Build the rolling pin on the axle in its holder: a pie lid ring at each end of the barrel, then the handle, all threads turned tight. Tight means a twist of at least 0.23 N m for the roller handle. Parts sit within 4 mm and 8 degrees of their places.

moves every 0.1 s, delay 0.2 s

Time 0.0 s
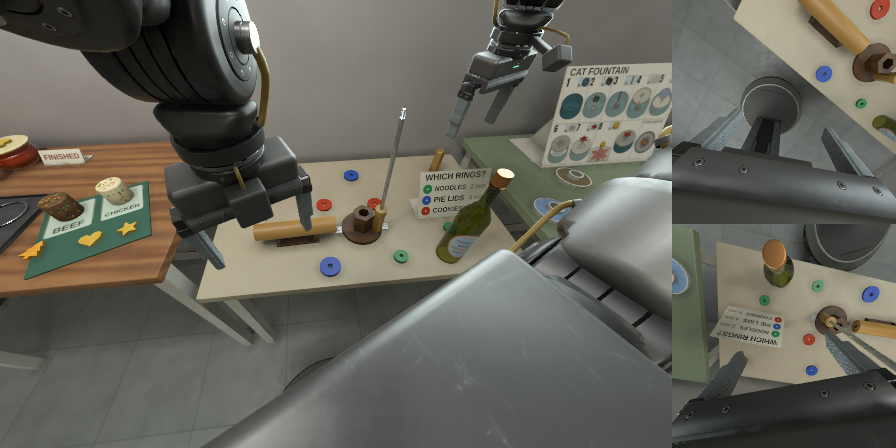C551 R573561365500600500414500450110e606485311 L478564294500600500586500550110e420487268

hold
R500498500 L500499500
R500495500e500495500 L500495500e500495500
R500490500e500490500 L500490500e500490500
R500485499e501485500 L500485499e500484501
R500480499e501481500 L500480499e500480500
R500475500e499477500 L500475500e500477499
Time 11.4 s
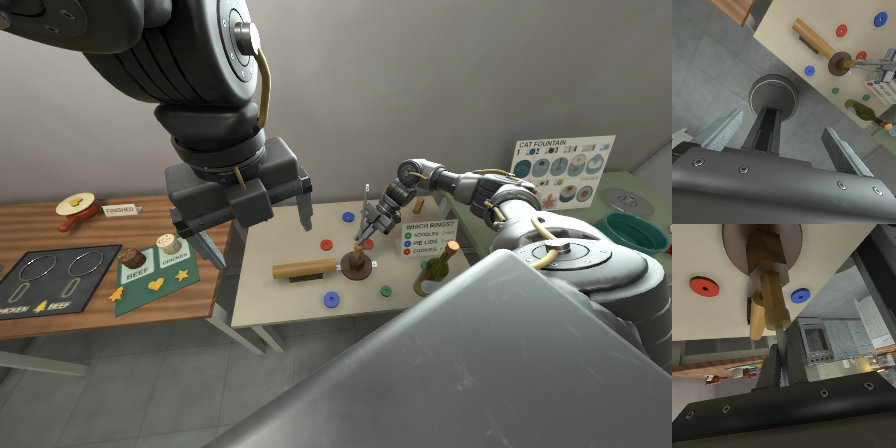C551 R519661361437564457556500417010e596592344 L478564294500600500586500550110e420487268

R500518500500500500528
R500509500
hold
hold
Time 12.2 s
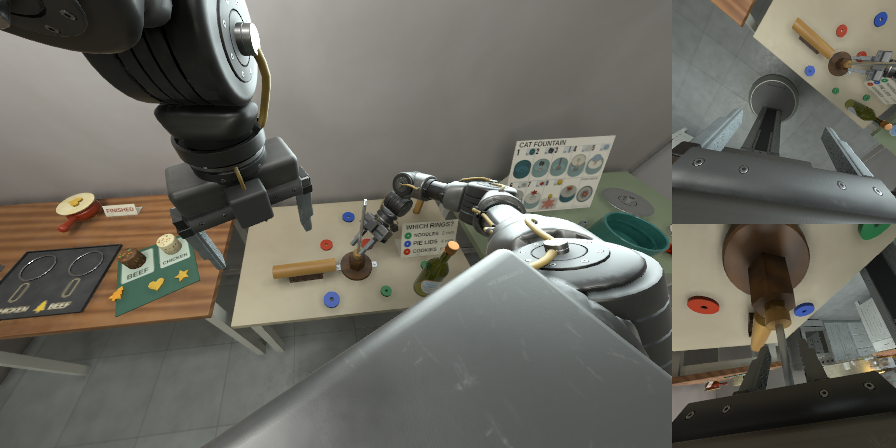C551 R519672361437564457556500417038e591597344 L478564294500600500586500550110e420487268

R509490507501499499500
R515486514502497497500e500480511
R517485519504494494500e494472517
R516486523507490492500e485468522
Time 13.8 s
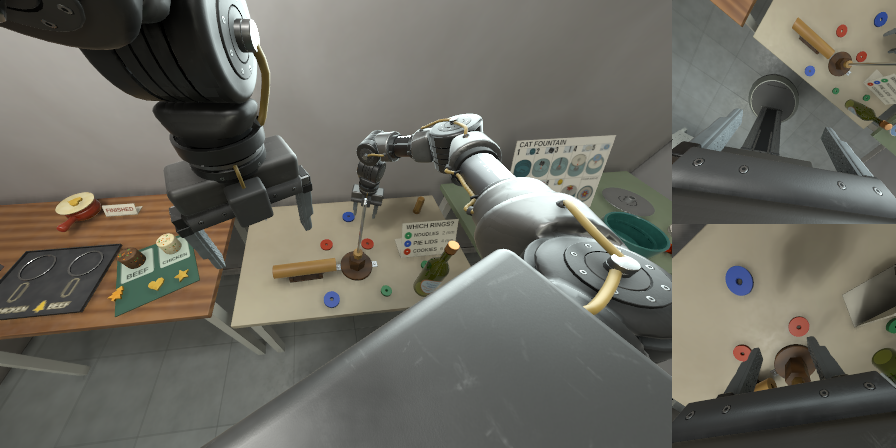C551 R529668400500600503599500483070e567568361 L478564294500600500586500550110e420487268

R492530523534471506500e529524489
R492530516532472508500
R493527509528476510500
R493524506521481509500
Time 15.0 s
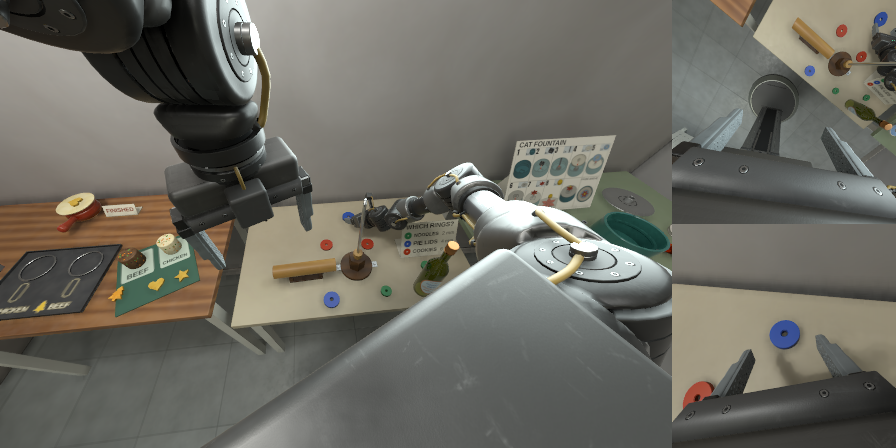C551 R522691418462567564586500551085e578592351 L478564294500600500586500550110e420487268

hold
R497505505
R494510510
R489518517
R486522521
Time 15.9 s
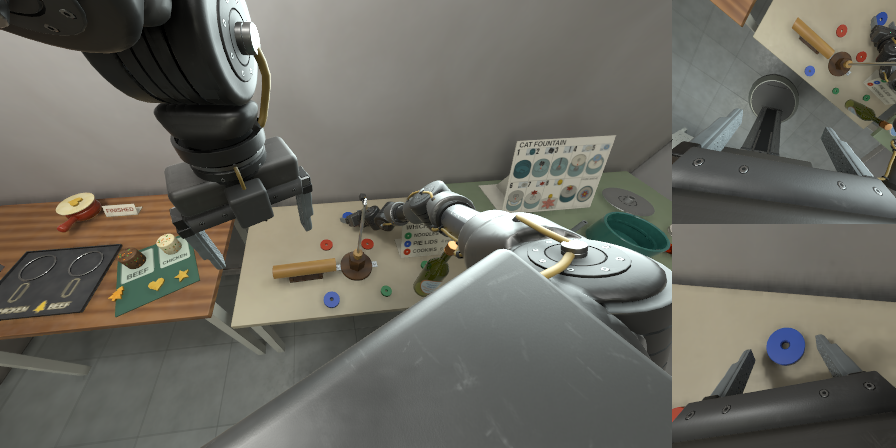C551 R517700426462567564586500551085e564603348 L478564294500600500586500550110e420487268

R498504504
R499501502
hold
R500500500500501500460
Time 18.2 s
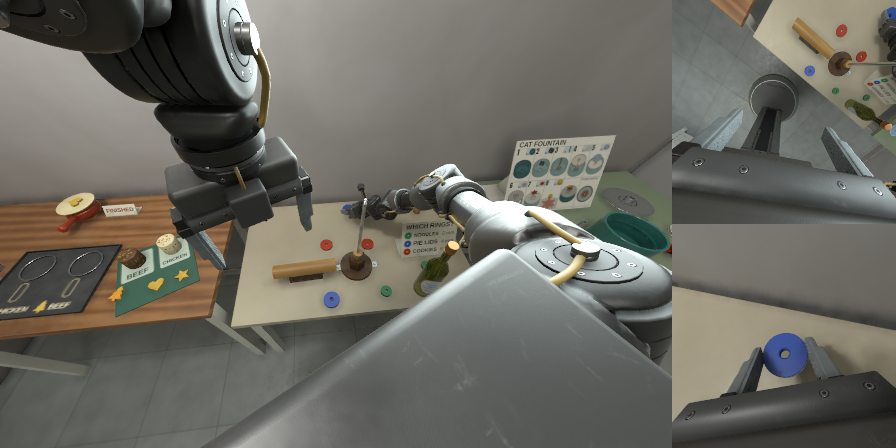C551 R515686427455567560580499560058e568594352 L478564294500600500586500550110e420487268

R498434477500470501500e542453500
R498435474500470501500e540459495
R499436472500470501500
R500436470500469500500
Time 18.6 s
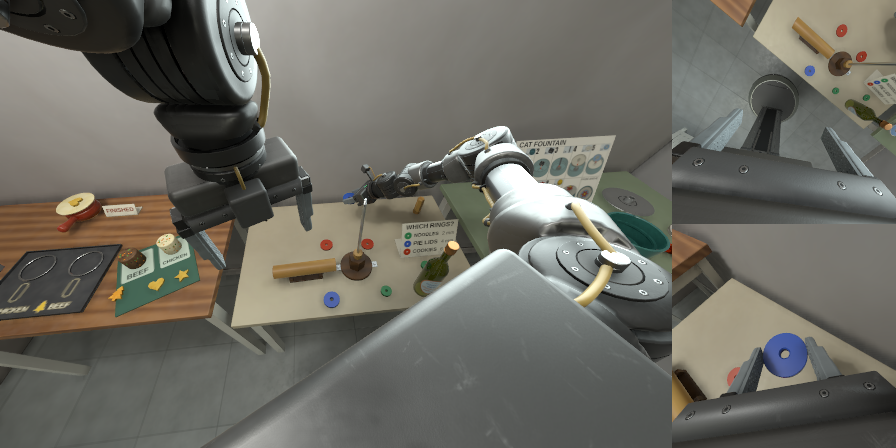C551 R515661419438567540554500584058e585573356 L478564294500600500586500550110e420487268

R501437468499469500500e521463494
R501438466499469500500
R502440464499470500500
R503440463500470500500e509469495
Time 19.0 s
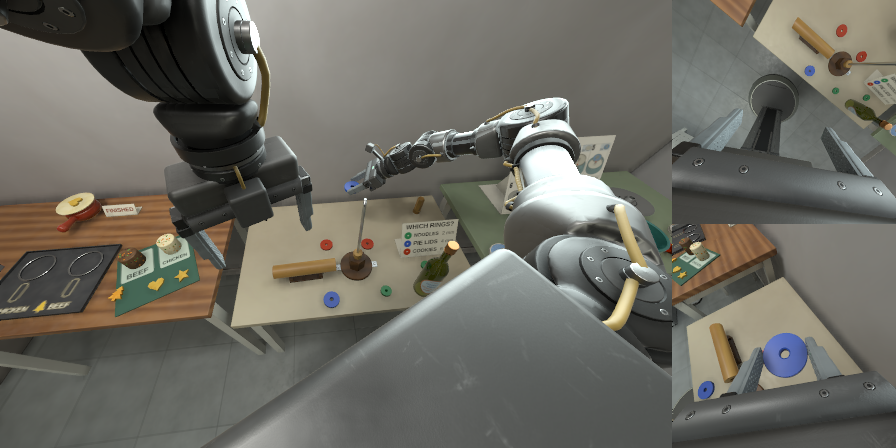C551 R515637407427567513518500598058e597557353 L478564294500600500586500550110e420487268

R504444461499470500500
R505447459499470500500
R505454458499472500500e497476499
R505461458499474500500e496479499
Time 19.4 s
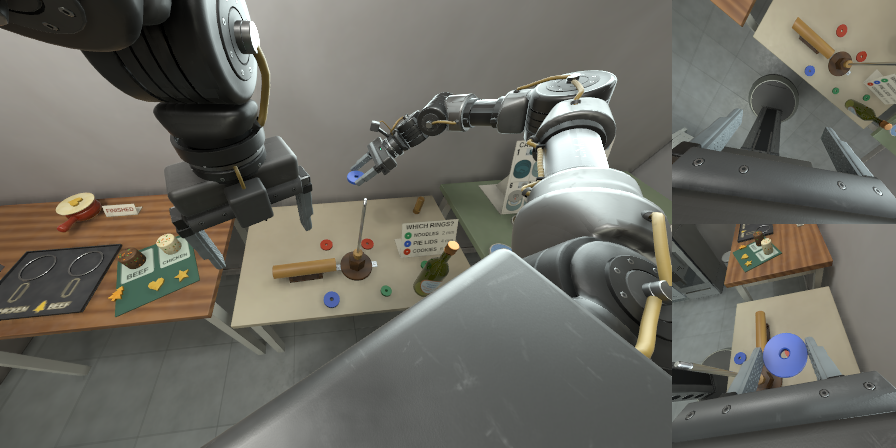C551 R516615393427567484479499598058e601546351 L478564294500600500586500550110e420487268

R505470458499476500500e496480499
R506478458500478500500
R506487459500481499500
R506495463499483499500
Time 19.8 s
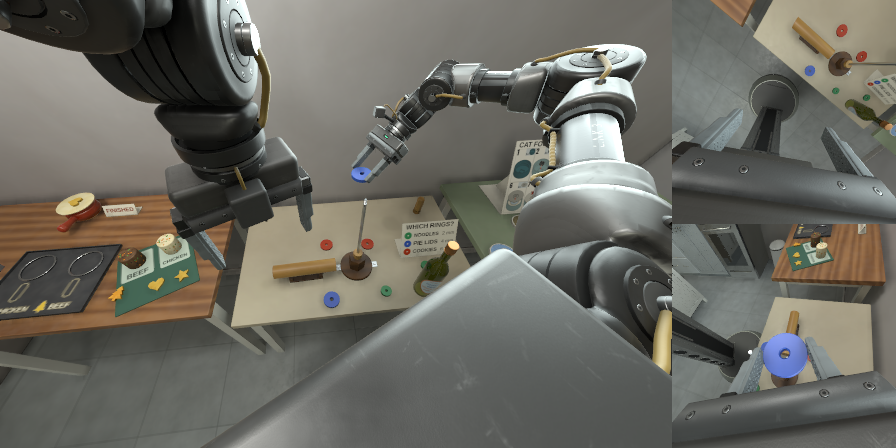C551 R519601377436567462448499585058e601537350 L478564294500600500586500550110e420487268

R504503471499487500500
R503510480499491500500
R502514489500495500500
R501514495500497500500e499509503
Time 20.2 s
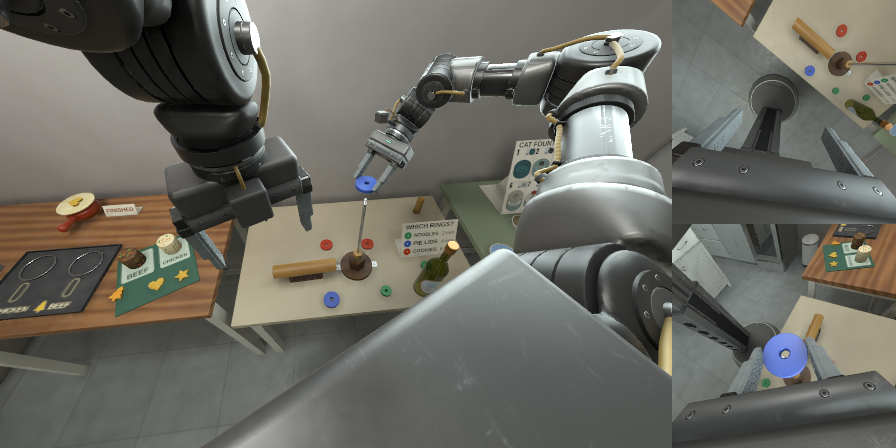C551 R520600364446567449432500573058e601533349 L478564294500600500586500550110e420487268

R500509498e499508502
Re500505501
hold
hold
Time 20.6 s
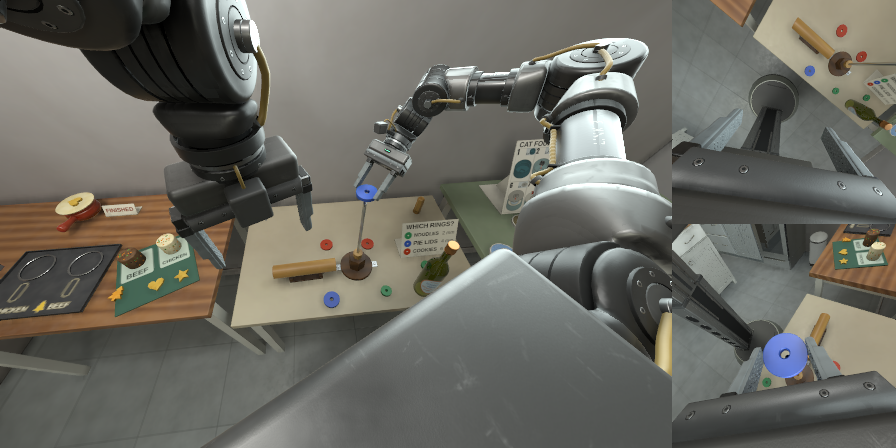C551 R521604361448567447429500570058e600535350 L478564294500600500586500550110e420487268

hold
R500506500
R499513500
R499518499
R499517500
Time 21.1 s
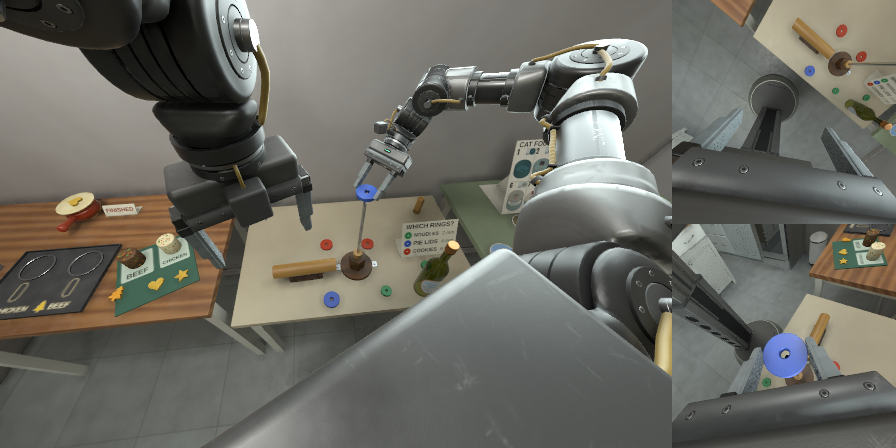C551 R521605362448567447429500570058e600536350 L478564294500600500586500550110e420487268

R500517500
R500519500
R500525499
R500534499
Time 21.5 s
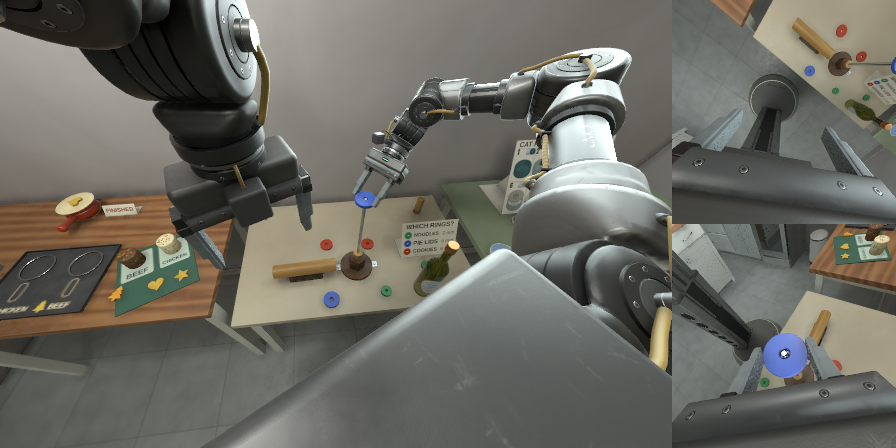C551 R521612362448567447429500570058e599539351 L478564294500600500586500550110e420487268

R500546500
R500554500
R500558500
R500560500
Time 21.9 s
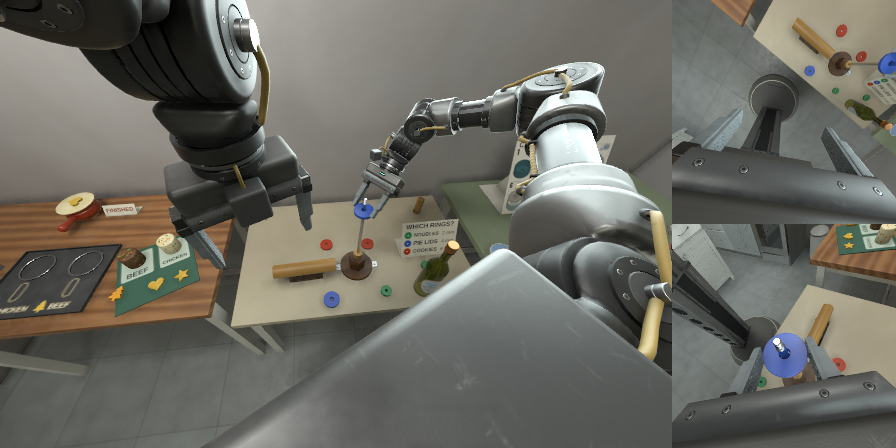C551 R521624362448567447429500570058e596545353 L478564294500600500586500550110e420487268

R500560500
R500560500
R500558500
R500555500
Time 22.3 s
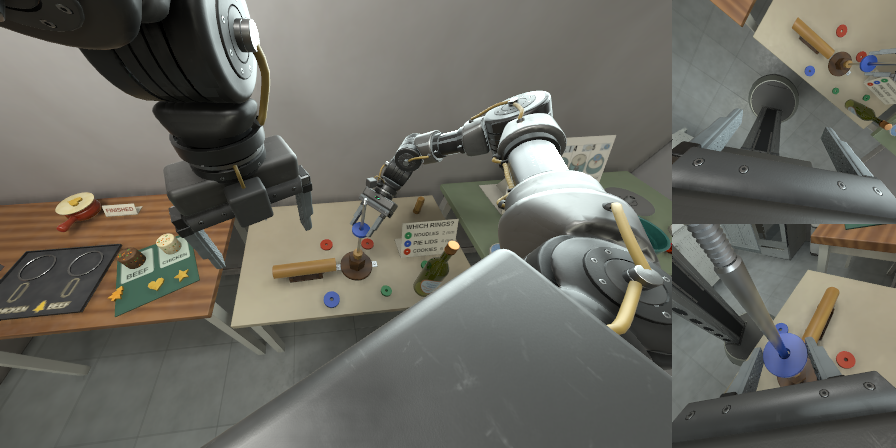C551 R521648361448567447429500570058e589558356 L478564294500600500586500550110e420487268

R501547499
R500536499
R500525500
R500517500500500500528
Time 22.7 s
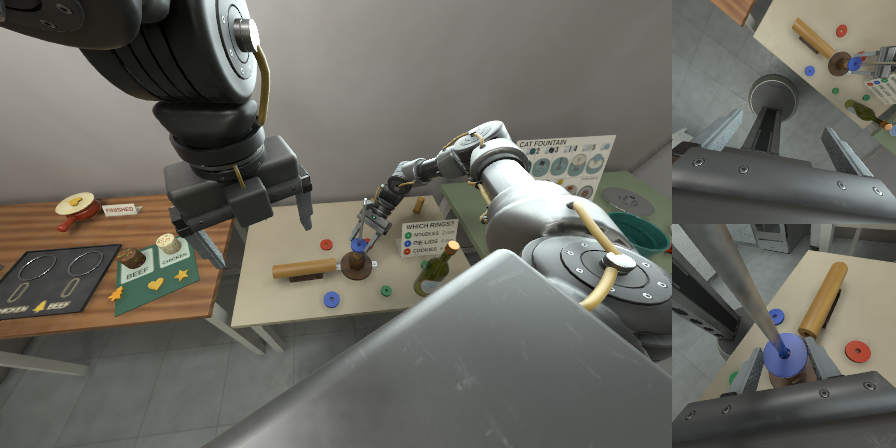C551 R521669361448567447429500570058e581572357 L478564294500600500586500550110e420487268

R501508500
hold
R500500500
hold
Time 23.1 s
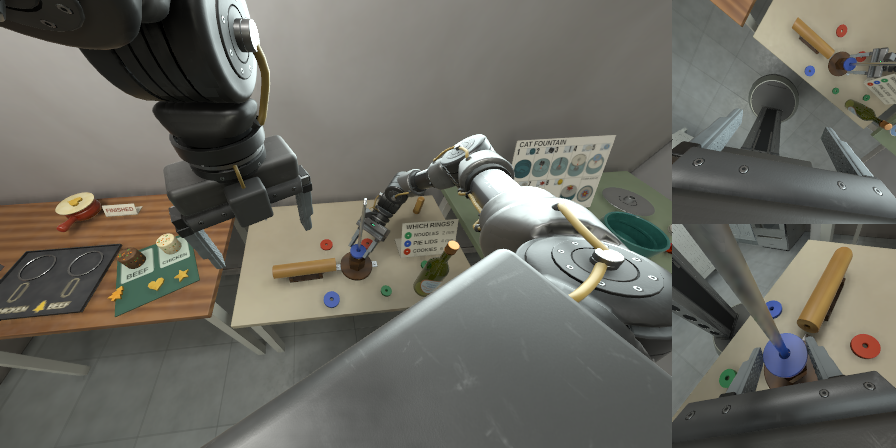C551 R521677361448567447429500570066e578578357 L478564294500600500586500550110e420487268

hold
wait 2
R503494504
R507488509501501499500
R509481517
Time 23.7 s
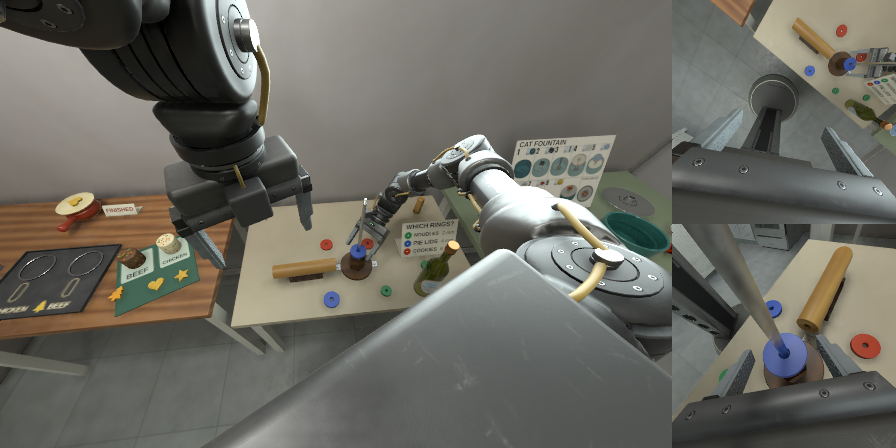C551 R521677361448567447429500570086e578578357 L478564294500600500586500550110e420487268

R508477522502502498500
R502478525504504496500
R493481525505505494500
R482485525507506492500
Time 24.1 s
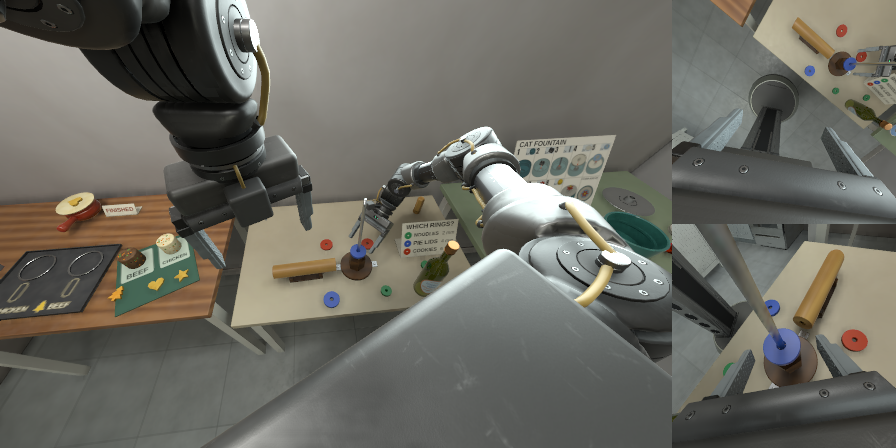C551 R524671367448568449430500571086e579573358 L478564294500600500586500550110e420487268

R473488525508507491500
R464491524509509489500
R456494523510511487500
R451497519511512485500
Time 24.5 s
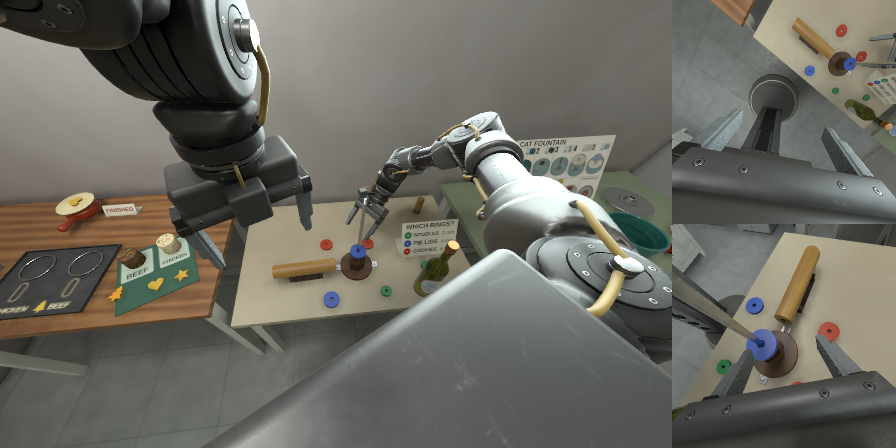C551 R518665377451577459436500577086e577566359 L478564294500600500586500550110e420487268

R449499513511512483495
R450501503510512483500
R453504494509511484500
R457508484508511484500
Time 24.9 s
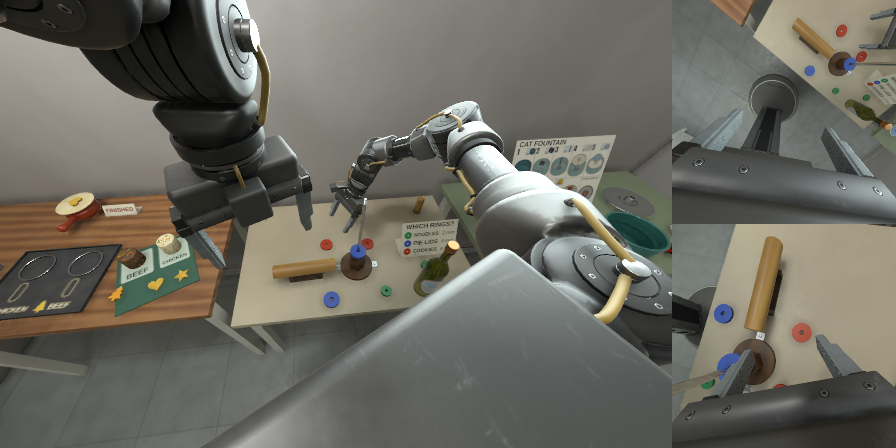C551 R500663384462590477448500586086e563562362 L478564294500600500586500550110e420487268

R460511474508511483500
R465514465507512482500
R469515459507512482500
R473517455506513482500e432510479
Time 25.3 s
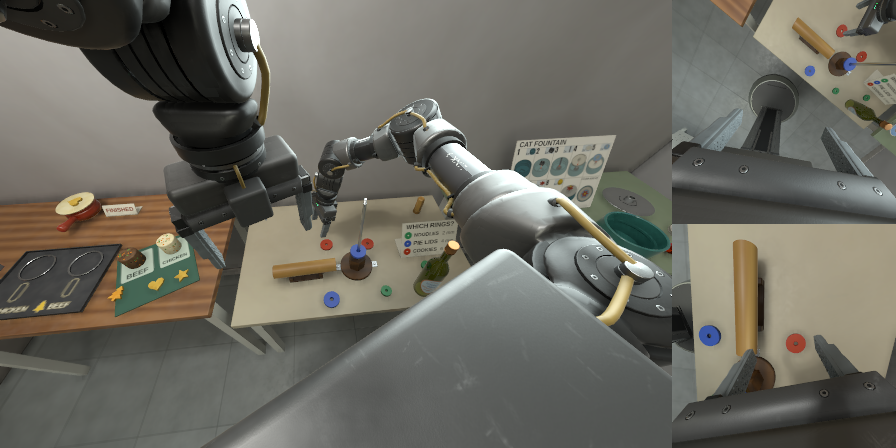C551 R483666379481598492462501593081e542562362 L478564294500600500586500550110e420487268

R477518455505512482500e434515473
R483519461504510484500e444519471
R488519469502507488500e457520473
R494517481501505493500
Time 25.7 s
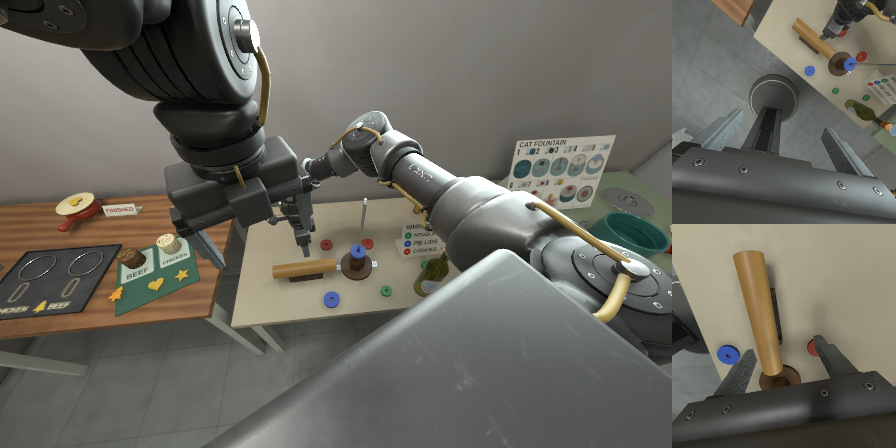C551 R472672363505600501478500598081e517566354 L478564294500600500586500550110e420487268

R498514490501503496500
R501509496
hold
hold
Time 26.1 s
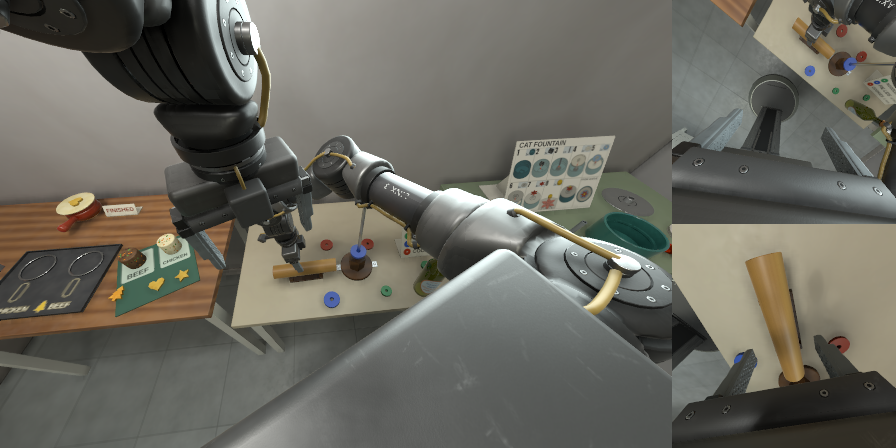C551 R469680354517599502486500599081e505573346 L478564294500600500586500550110e420487268

hold
R502507501
R503516501
R505527501
R505532501
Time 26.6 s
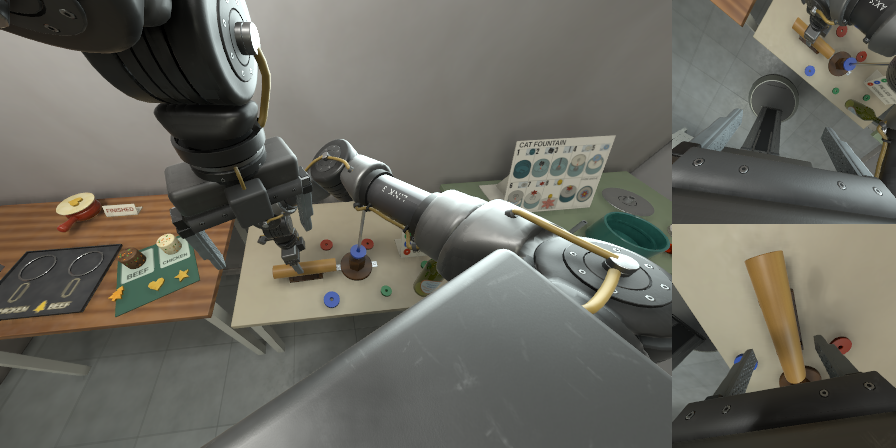C551 R469681354517598503486500599081e504574345 L478564294500600500586500550110e420487268

R506532501
R505527501
R504520501
R502514500
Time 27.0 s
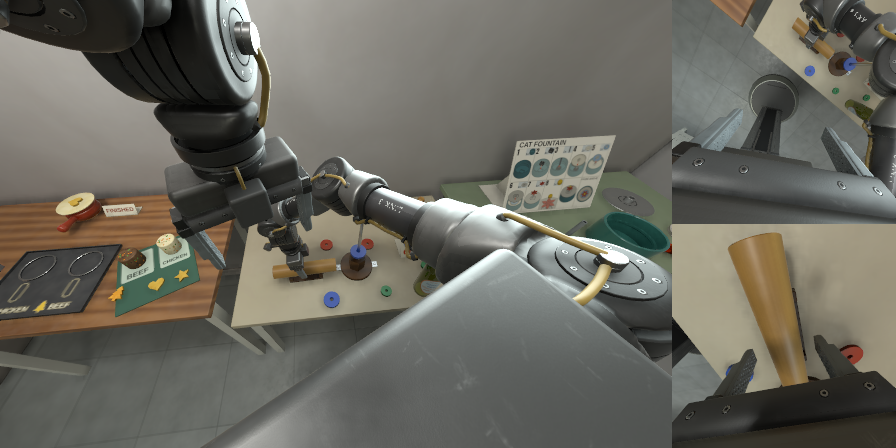C551 R471692354517598502486500599081e503583342 L478564294500600500586500550110e420487268

R501507500
hold
hold
R500500500500500500460
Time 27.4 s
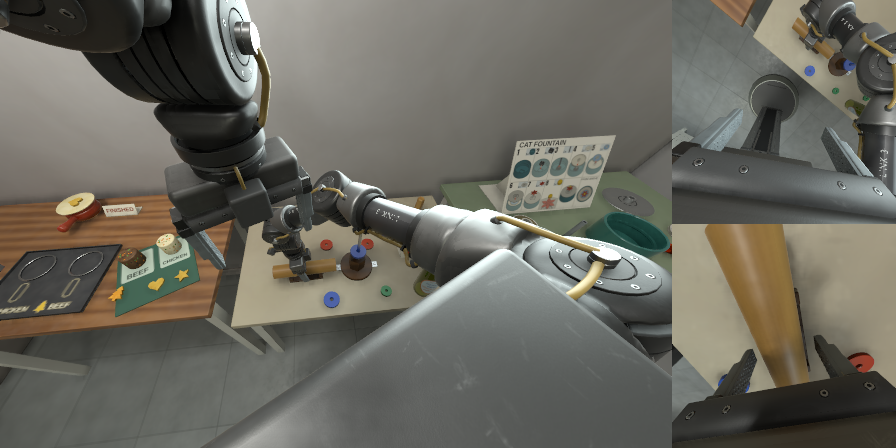C551 R472698354517598503486500599081e503588339 L478564294500600500586500550110e420487268

R500500500500500500460
R500500500500500500460
hold
R500500500500500500460
R500500500500500500460
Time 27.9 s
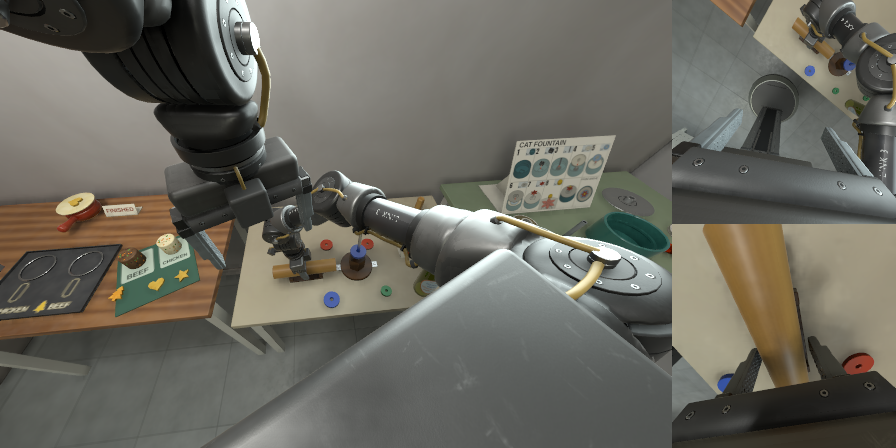C551 R472699355517598503486500599058e503588339 L478564294500600500586500550110e420487268

R500500500500500500490
R500500500500500500490
R500500500500500500490
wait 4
R500492500
R500483501500500501500
R501468504500499503500
R502458506499498504500
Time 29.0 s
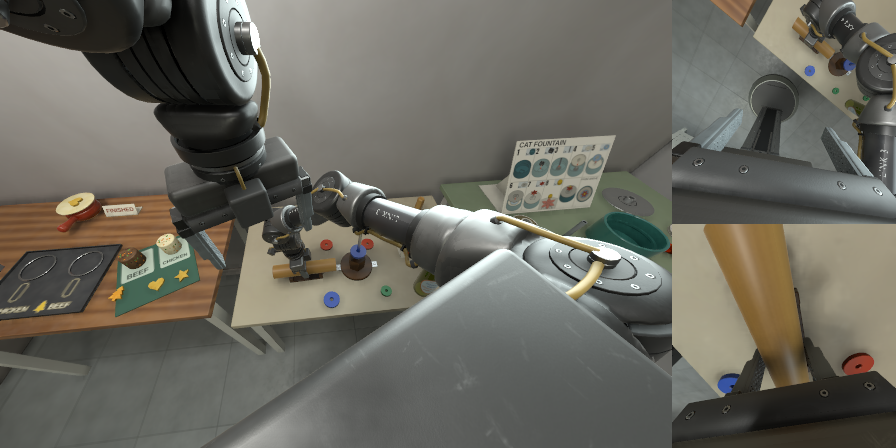C551 R472698354517598503486500599050e503588339 L478564294500600500586500550110e420487268

R504450510498497507500
R505447514497496510500
R507445519497494514500
R508444523496493516500
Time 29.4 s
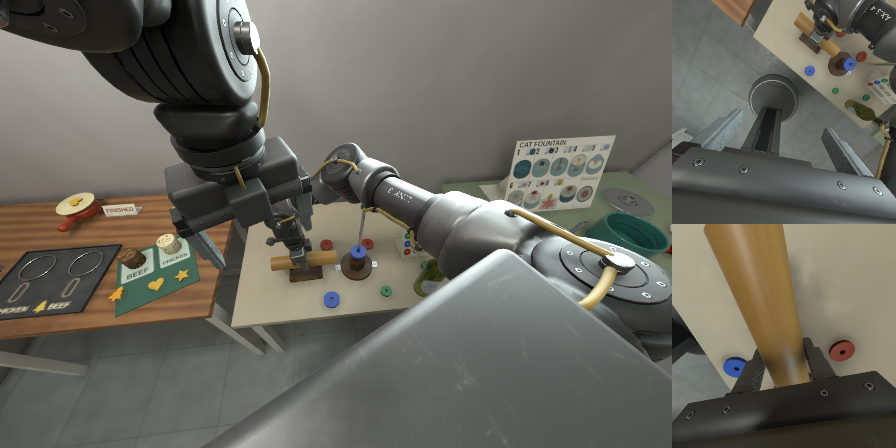C551 R473684357512599502484500599050e511575349 L478564294500600500586500550110e420487268

R510442527495492519500
R512442529494492521500
R514441528493491522500
R515439526492490522500
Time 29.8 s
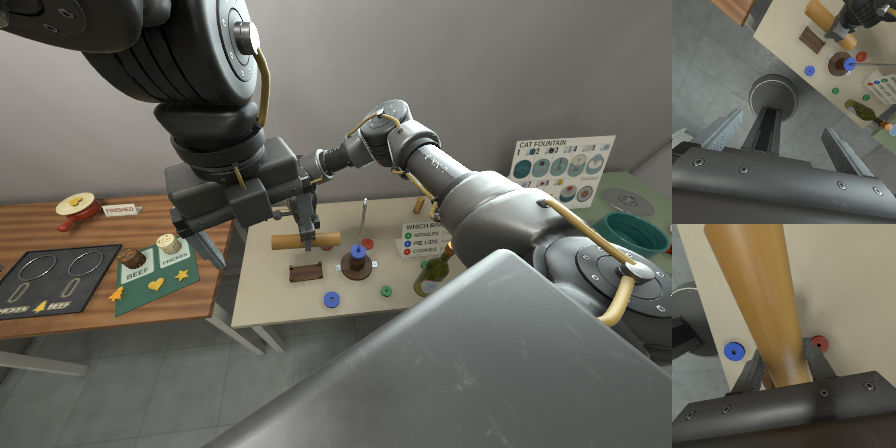C551 R476663365491600498475500597050e533559360 L478564294500600500586500550110e420487268

R516437523492490522500
R518438519491491522500
R521438514490491521500
R523438510490491521500
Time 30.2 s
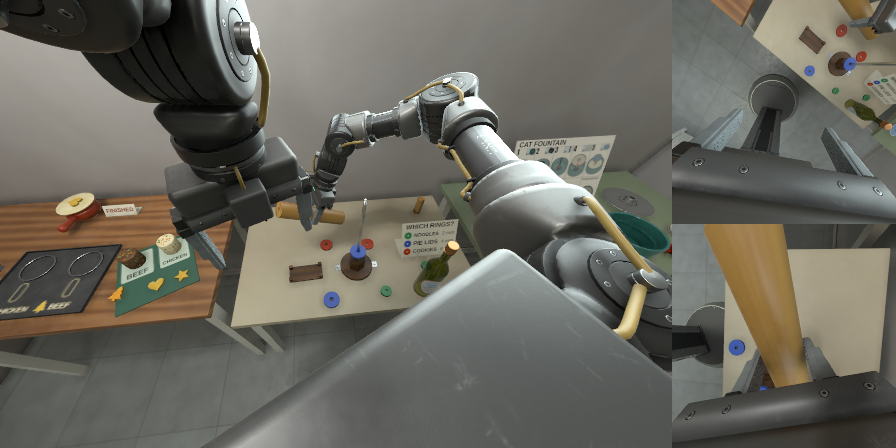C551 R481640375464592485463500593050e559549363 L478564294500600500586500550110e420487268

R524440504490491519500
R525443499490491518500
R526444493489491518500
R528446488488492518500
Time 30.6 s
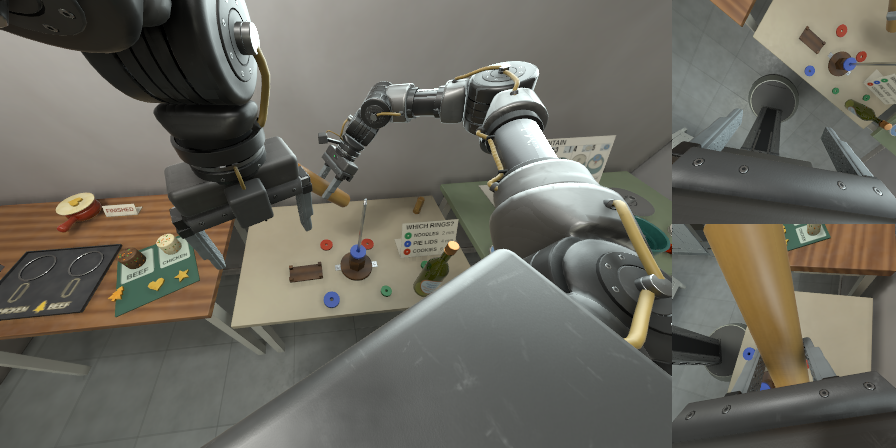C551 R490617379443576469452500588050e577544360 L478564294500600500586500550110e420487268

R529448483487492517500
R531450479487491516500
R531452475487491516500
R531454472487491516500
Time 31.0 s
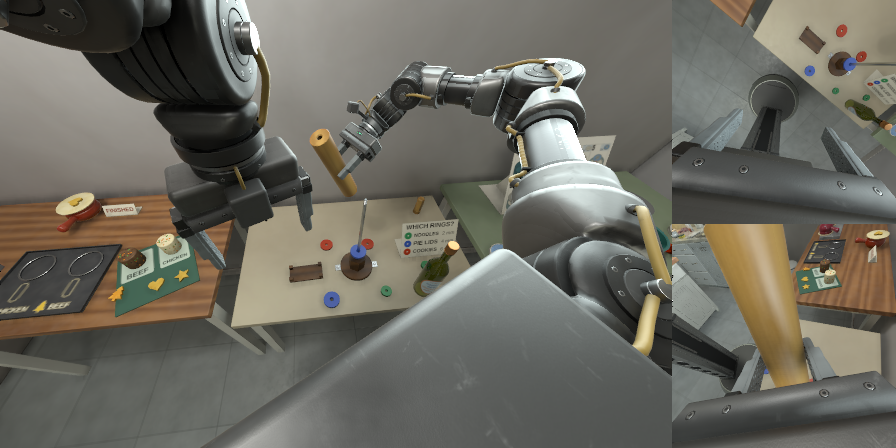C551 R501596376432555452442500582050e591542356 L478564294500600500586500550110e420487268

R529463473488492514500
R525472477489493511500
R519486482491495508500
R513496487493496506500
